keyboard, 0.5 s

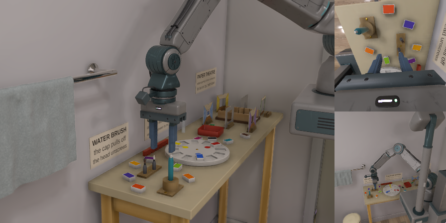R -8 320 887, 0 100 1, -88 0 48, 43. Base. Camera 402, 0 25 97, 100 -1 0

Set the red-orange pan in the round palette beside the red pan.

> a50 f25 s79
